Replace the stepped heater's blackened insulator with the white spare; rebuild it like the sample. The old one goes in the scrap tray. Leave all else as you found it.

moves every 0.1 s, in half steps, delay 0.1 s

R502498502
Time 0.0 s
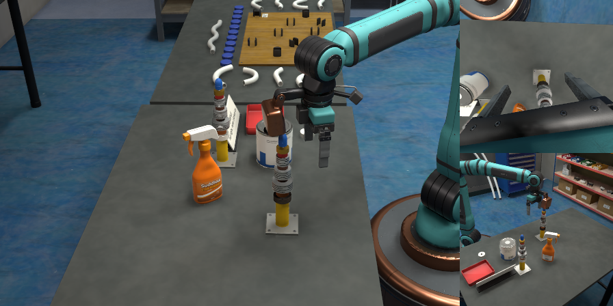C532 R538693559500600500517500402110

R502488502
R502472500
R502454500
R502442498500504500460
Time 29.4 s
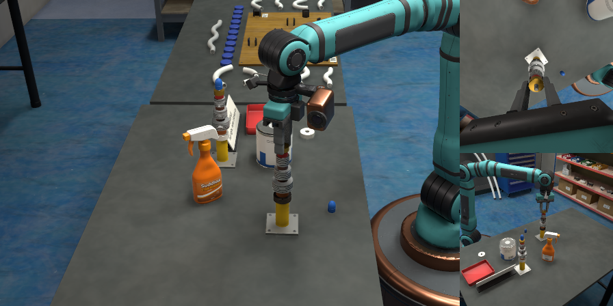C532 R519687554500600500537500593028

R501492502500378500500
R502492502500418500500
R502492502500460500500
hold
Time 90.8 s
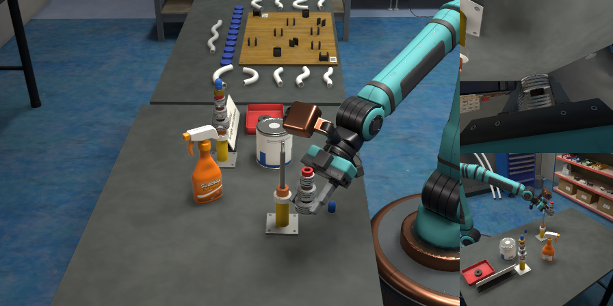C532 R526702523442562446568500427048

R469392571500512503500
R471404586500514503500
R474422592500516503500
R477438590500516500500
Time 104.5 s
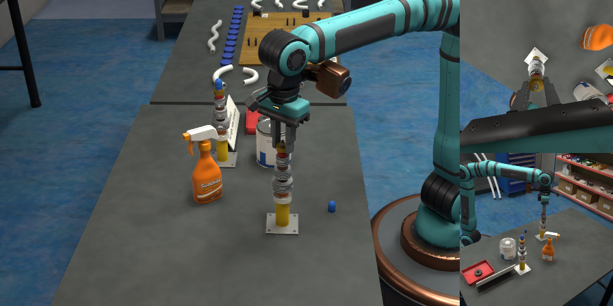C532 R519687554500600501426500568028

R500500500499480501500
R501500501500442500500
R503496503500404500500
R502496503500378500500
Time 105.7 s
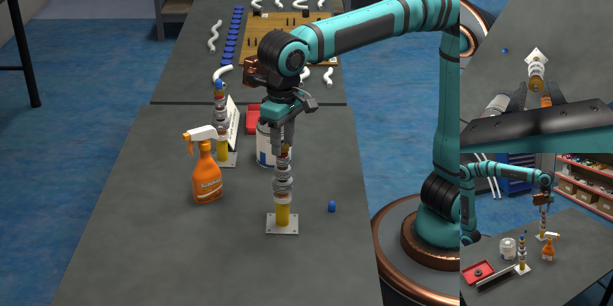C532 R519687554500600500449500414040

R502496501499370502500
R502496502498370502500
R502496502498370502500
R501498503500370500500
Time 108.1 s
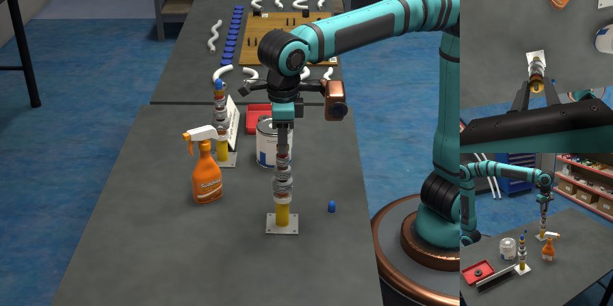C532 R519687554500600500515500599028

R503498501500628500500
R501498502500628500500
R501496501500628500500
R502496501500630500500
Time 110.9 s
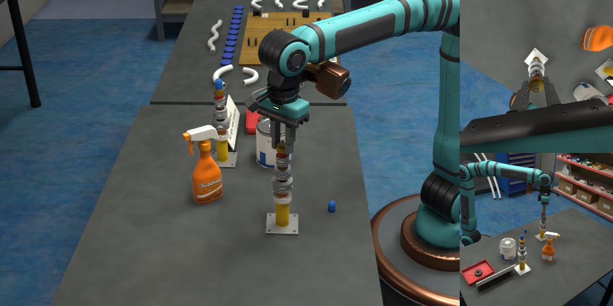C532 R519687554500600500426500568028

R503496503500494500512
R503496503500480500500
R503496503500442500500
R501498502500404500500
R501498502500378500500
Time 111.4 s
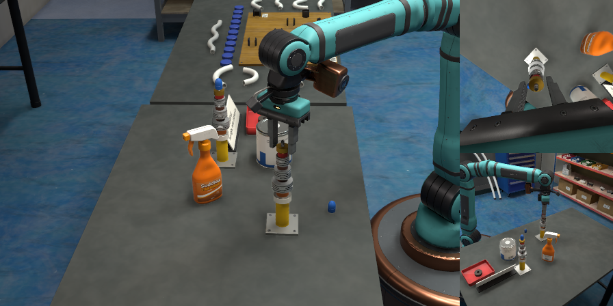C532 R519687554500600500418500557040

R501498502500370500500
R500498502500368500500
R502498502500370500500
R502498502500370502500
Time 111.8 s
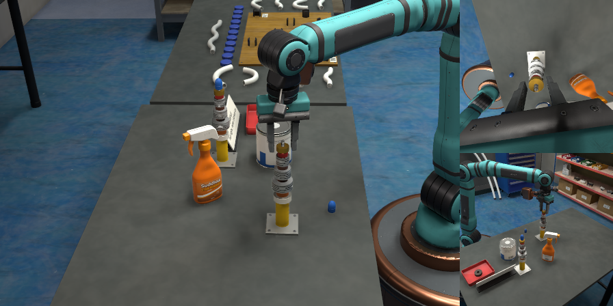C532 R519687554500600500402500480040

R503496503499370502500
R503496502500368503500
R501498502501368502500
R501498502500370500500
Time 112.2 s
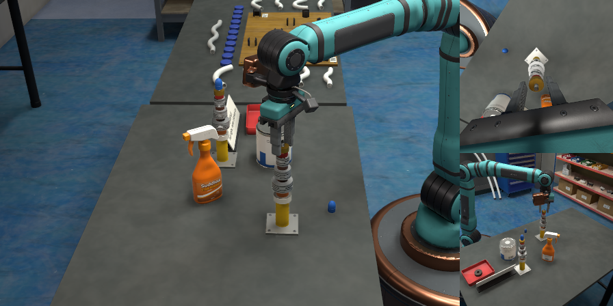C532 R519687554500600500449500414040

R501498502498370501500
R502496502498370500500
R504496502498368502500
R501498503500368500500
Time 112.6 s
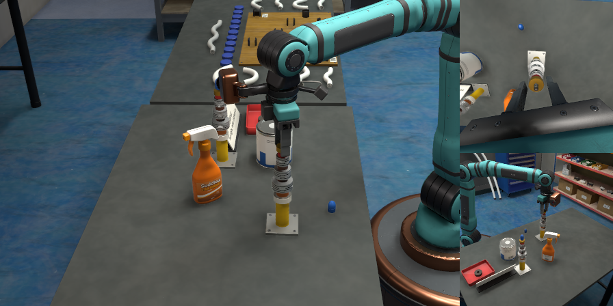C532 R519687554500600500529500404040

R501498503500370500500
R500498503500370500500
R502496503497370499500
R503496503497368499500
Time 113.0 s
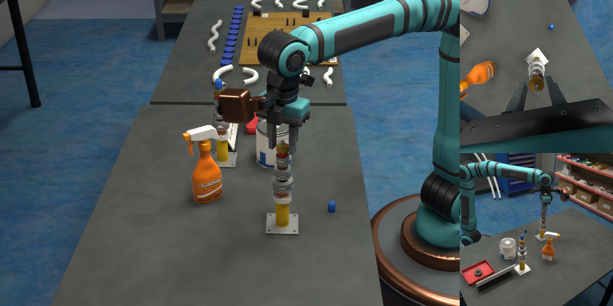C532 R518687554500600501591500458040

R502498502498370498500
R502498502500370500500
R502498502500370500500
R501496503500368500500
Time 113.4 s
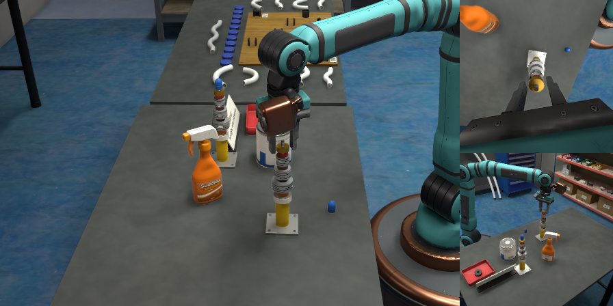C532 R519687554500600500592500539040

R500498503498368499500
R501498502499370498500
R501498502502374499500
R503496501502390499500
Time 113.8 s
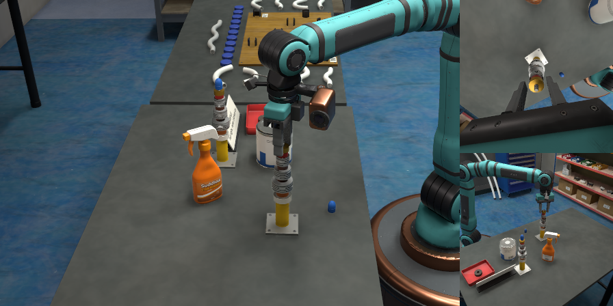C532 R519687554500600500533500595040

R502498502502412500460
R502498502500444500500
R502498502500480500500
R501498502500536500500
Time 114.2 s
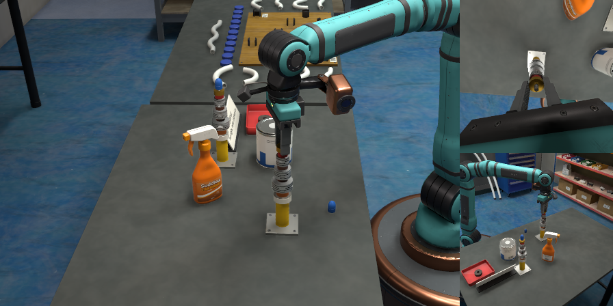C532 R519687554500600500474500597028

R501498502500586500500
R501498502500618500500
R502498502500628500500
R502498502500630500500
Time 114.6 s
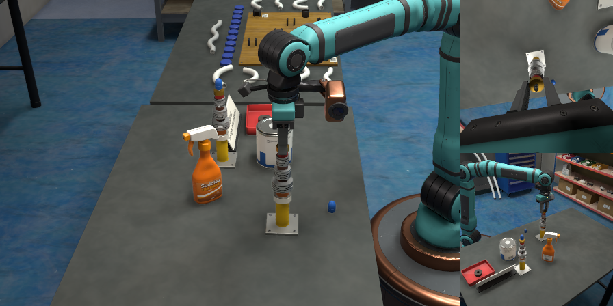C532 R519687554500600500515500599028

R501498502500630500500
R501498502500628500500
R501498501500628500500
R502498501500628500500
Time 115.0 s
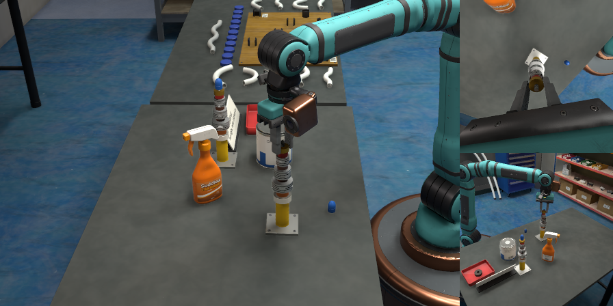C532 R519687554500600500583500556028

R501498503500630500500
R502498502500628500500
R502498502500628500500
R500498502500628500500
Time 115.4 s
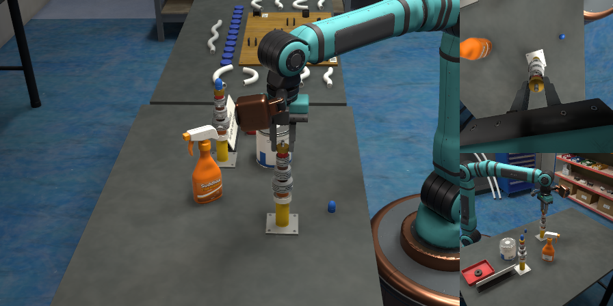C532 R519687554500600500597500478028

R501498502500630500500
R501498502500630500500
R501498501500628500500
R501498503500628500500
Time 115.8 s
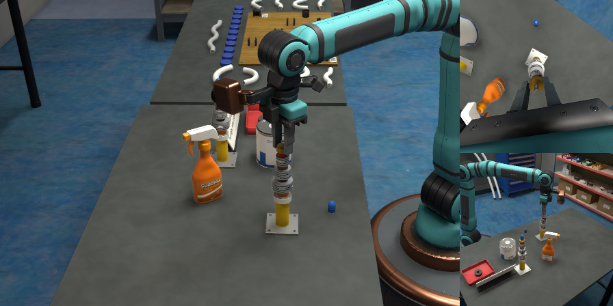C532 R519687554500600500550500413028

R501498503500628500500
R500498502500630500500
R500498502500628500500
R501498502500628500500
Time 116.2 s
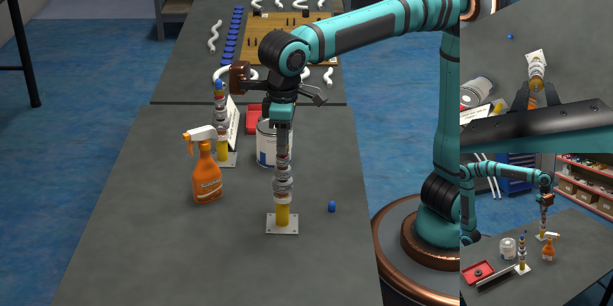C532 R519687554500600500470500404028

R501498502500628500500
R500498503500630500500
R500498503500630500500
R501498503500628500500
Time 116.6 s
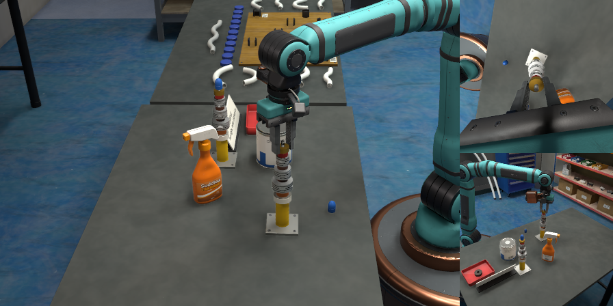C532 R519687554500600500410500457028

R501498502500628500500
R502498502500628500500
R501498504500622500500
R501498504500584500500
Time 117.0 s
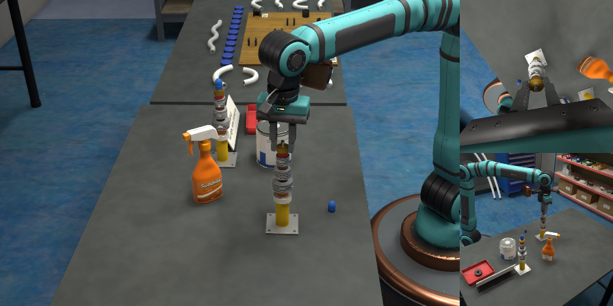C532 R519687554500600500407500537028

hold
hold
hold
hold
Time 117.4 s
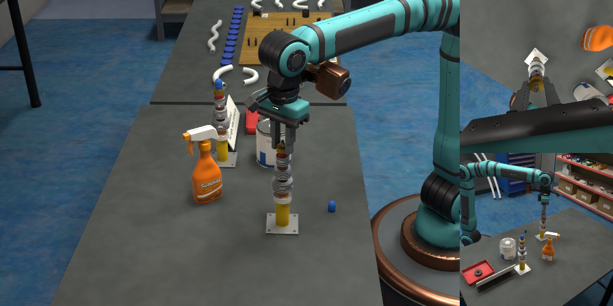C532 R519688554500600500426500568028

R501498501500494500512
R501498501500480500500
R501498501500442500500
R503496503500404500500
R502496503500378500500
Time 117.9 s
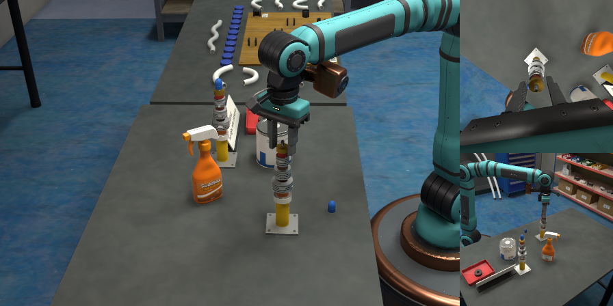C532 R519688554500600500418500557040

R502496504500370500500
R500498502500368500500
R502498502500370500500
R502498502500370502500
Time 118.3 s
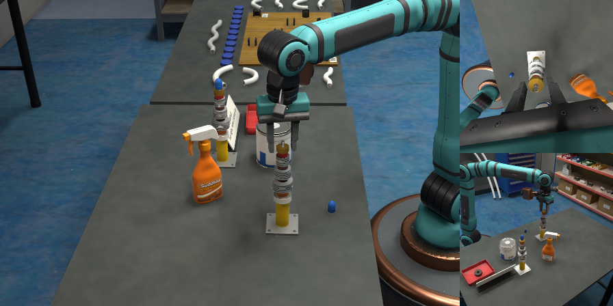C532 R519687554500600500402500480040

R504496502499370502500
R502496501499368502500
R501496502501368502500
R501498502501370502500
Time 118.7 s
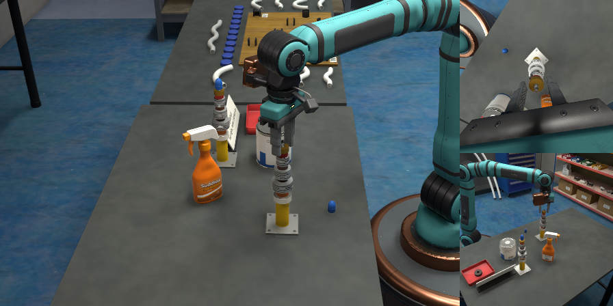C532 R519687554501600500449500414040

R503498503498370501500
R502498504498370500500
R502496502498368500500
R501496503499368502500
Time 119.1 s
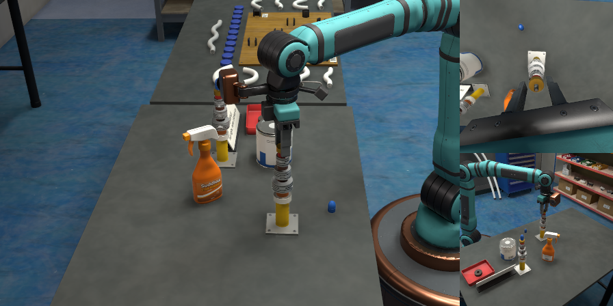C532 R519688554501600500529500404040

R502498501499370502500
R503498503497370500500
R501498502499370498500
R501498502499368498500
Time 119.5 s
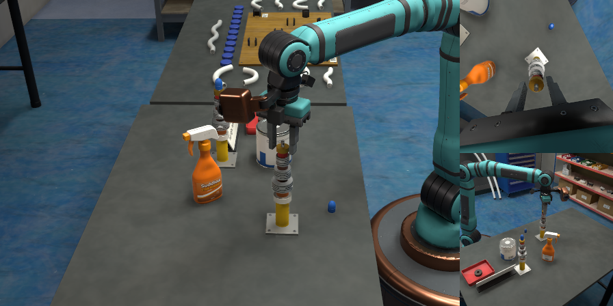C532 R519688554500600500591500458040

R500498502500370500500
R502496502500370500500
R503496503500370500500
R501496503498368499500
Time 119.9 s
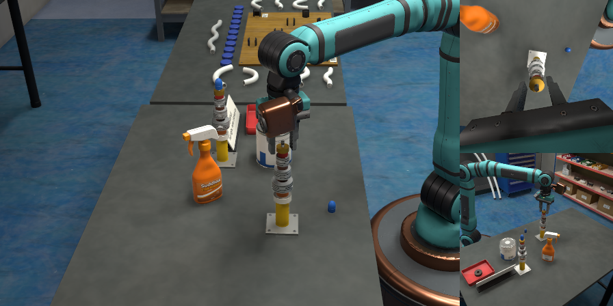C532 R519688554500600500592500539040

R500498503498368499500
R500498503501370499500
R502498503502374499500
R503498501502390499500
